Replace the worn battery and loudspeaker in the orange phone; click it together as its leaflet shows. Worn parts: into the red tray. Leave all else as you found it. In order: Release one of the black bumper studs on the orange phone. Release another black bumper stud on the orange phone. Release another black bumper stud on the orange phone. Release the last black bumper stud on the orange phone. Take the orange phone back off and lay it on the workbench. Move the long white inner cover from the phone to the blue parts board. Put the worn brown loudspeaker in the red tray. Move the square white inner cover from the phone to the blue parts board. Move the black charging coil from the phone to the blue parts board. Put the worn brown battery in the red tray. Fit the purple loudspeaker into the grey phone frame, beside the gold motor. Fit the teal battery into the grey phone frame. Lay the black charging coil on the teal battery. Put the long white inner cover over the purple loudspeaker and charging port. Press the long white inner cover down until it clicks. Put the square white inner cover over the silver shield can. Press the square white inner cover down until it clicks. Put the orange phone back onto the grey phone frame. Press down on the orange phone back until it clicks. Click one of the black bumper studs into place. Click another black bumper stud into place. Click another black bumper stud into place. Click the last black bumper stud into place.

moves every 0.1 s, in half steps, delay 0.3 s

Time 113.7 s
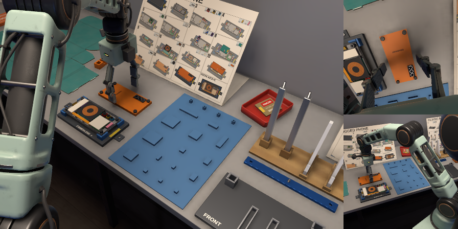C544 R464660442500600500561500579090e453552363

R500526500
R501518502
hold
hold
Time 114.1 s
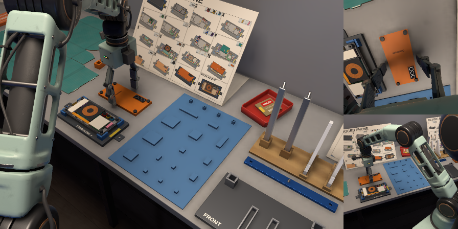C544 R464663441500600499561501579090e454553364

R500500500500500500476
R500500500
hold
hold
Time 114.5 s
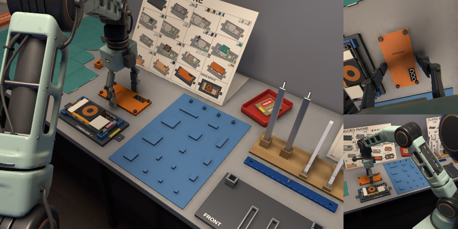C544 R464665442500600499561501579090e454554365

hold
hold
R500496500
R500484500
